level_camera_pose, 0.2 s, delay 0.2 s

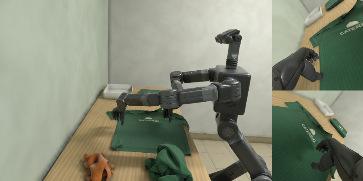R 252 605 1334, -2 100 3, -39 -3 92, 50, tips 15 15 124, 21 79 125, 4 79 125, -13 80 122, -28 81 110. L -75 605 1264, -1 100 3, 30 3 -95, 50, tips 15 -14 124, 21 -79 125, 4 -79 125, -13 -79 121, -28 -82 109. Base. Camera 678, 1 29 96, 100 -5 0
R563651583498600503461497592050t500500500i500500500m500500500r500500500l500500500 L481651566499600503530503405050t500500500i500500500m500500500r500500500l500500500 B500500500

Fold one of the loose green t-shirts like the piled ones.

R563651583498600503461497592049 Lt500499500 B473565386
